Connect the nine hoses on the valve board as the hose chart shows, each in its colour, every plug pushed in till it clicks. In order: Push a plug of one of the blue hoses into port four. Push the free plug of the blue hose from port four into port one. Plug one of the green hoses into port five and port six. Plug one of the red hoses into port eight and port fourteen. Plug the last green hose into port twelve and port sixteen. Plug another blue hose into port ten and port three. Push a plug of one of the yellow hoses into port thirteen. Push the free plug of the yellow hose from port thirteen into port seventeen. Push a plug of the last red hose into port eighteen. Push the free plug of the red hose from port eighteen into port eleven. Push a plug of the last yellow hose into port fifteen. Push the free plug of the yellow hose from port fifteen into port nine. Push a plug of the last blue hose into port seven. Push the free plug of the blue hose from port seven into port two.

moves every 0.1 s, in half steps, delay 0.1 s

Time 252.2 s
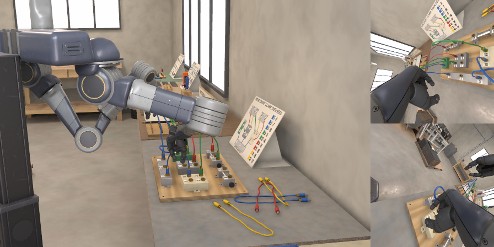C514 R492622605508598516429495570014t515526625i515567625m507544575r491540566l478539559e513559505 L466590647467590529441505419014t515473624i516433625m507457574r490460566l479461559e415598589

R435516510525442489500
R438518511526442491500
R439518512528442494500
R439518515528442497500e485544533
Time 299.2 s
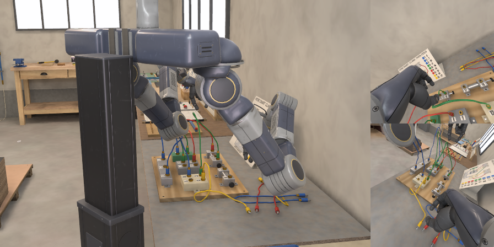C514 R556616588480597487474508596010t515529624i516565625m506543574r490540566l479539559e563601504 L516587673513599505407514467014t515473624i515432626m507456574r490459565l479461559e487593612

R552526467503554460500
R549540472499554461500
R538558477495548466500
R529570482494538472500
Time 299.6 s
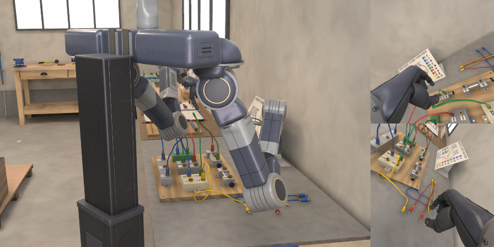C514 R570621581505600494518506598013t515527625i515567625m506543575r490540566l479539559e548609495 L516587673513599505407514467014t515473624i515432626m507456574r490459565l479461559e487593612

R516562488496524481500
R506546495497510490500
R500528497
hold
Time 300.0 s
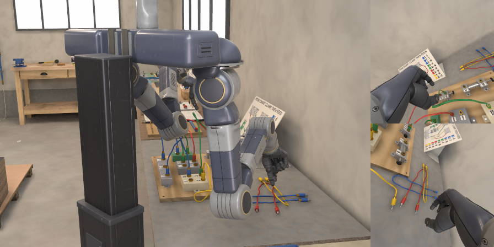C514 R575633579517598489538504592013t515527625i515567625m506543575r490540566l479539559e527614496 L516587674513599505407514467014t515473624i515432626m507456574r490459565l479461559e487593612

hold
hold
hold
hold
B499506498
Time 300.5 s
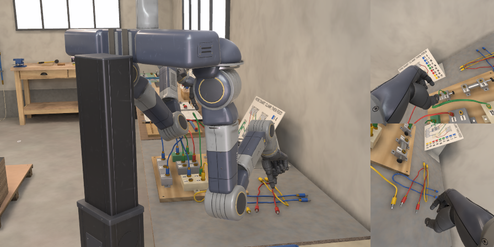C514 R575635578518598489538504592013t515527625i515567625m506543575r490540566l479539559e525614497 L516587674513599505407514467014t515473624i515432626m507456574r490459565l479461559e487593612

B499516493
B498527488
B497537484
B497547481
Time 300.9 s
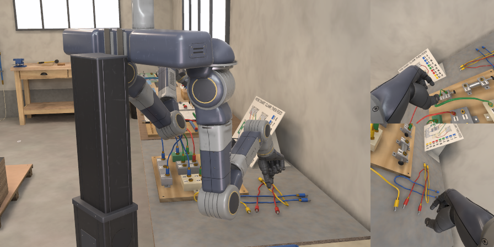C514 R571635580517598488541504591013t515527625i515567625m506543575r490540566l479539559e520614500 L515587677513599505406514470014t515473624i515432626m507456574r490459565l479461559e484593616

B497554479
B496558476
B496560475
B496560474
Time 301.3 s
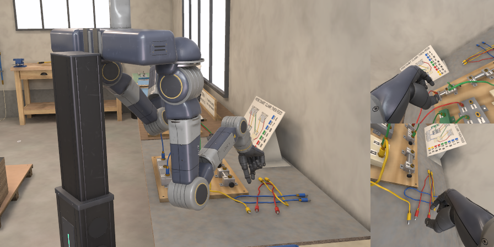C514 R555635591517598487547504588013t515527625i515567625m506543575r490540566l479539559e501614512 L506587691514599503404514476014t515473624i515432626m507456574r490459565l479461559e473593631

B496559475
R500500497 B496556477
B497550480
B497542482
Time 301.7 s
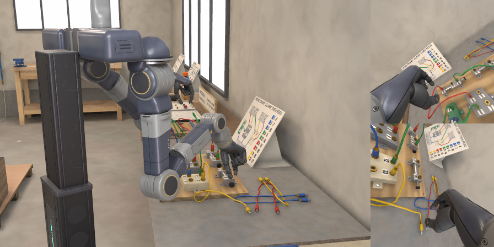C514 R542635600516598486552504585013t515527625i515567625m506543575r490540566l479539559e481614527 L500587704514599502403514483014t515473624i515432626m507456574r490459565l479461559e462593648

B498533486
B498523490
B499512495
hold
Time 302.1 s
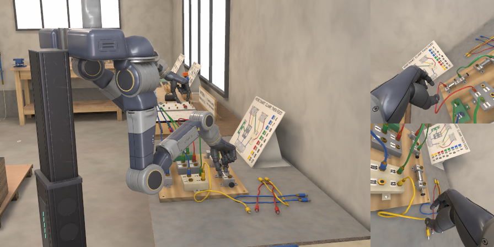C514 R534635608515598485556504582013t515527625i515567625m506543575r490540566l479539559e469614537 L496587713514599501402514487014t515473624i515432626m507456574r490459565l479461559e456593658

hold
hold
hold
hold
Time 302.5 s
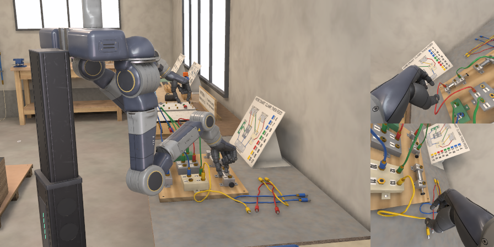C514 R534635607515598485556504582013t515527625i515567625m506543575r490540566l479539559e469614538 L497587712514599502402514487014t515473624i515432626m507456574r490459565l479461559e455593659

hold
hold
hold
hold
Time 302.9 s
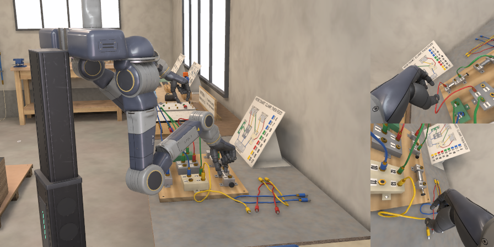C514 R534635608515598485556504582013t515527625i515567625m506543575r490540566l479539559e469614538 L496587713514599502402514487014t515473624i515432626m507456574r490459565l479461559e455593659

hold
hold
hold
R506500488498506497500 L504500492
R518500474494514492500 L511500487
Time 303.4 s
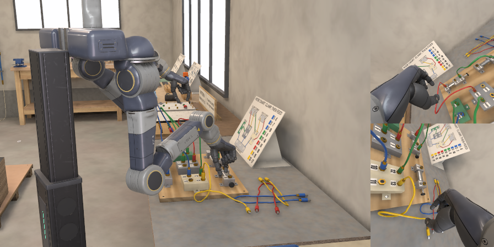C514 R534635608515598485556504582013t515527625i515567625m506543575r490540566l479539559e469614538 L496587713514599502402514487014t515473624i515432626m507456574r490459565l479461559e455593659

R534496455491524487500 L512498486
R547494438488534484500 L512498486
R555496430484538482500
R560500429481540481500 L500500497
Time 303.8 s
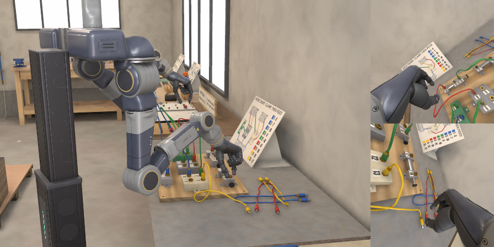C514 R541634598520595476570504571013t515527625i515567625m506543575r490540566l479539559e465615540 L499587710514599502402514487014t515473624i515432626m507456574r490459565l479461559e456594657

R555510440477542482500
R547524456474544485500
R533540484472548486500
R516552508472548486500
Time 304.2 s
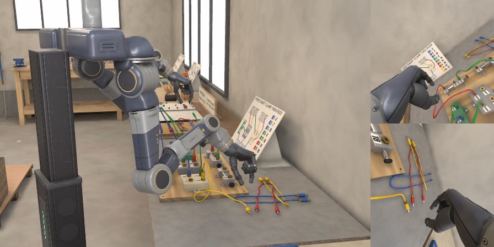C514 R554636585520586454590503544013t515527625i515567625m506543575r490540566l479539559e477613536 L499587710514599502402514487014t515473624i515432626m507456574r490459565l479461559e456594657

R505558526473544487500
R493560535477538492500
R490548530484526495500
R490532520492514496500
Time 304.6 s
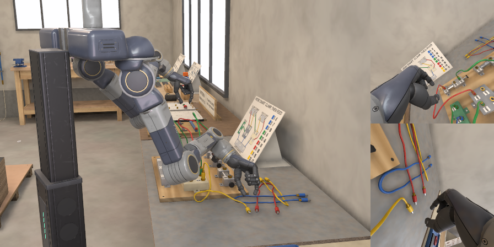C514 R556649588507573432599501511013t515527625i515567625m506543575r490540566l479539559e497608546 L500587710514599502402514487014t515473624i515432626m507456574r490459565l479461559e456594657

R493516508497506500500
hold
R498500497
hold
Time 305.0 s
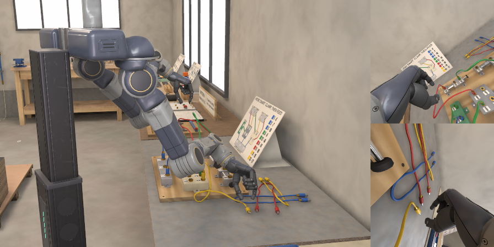C514 R554653591504570429600499504013t515527625i515567625m506543575r490540566l479539559e500606552 L499587710514599502402514487014t515473624i515432626m507456574r490459565l479461559e456594657

hold
hold
R499500498
R499502498
hold
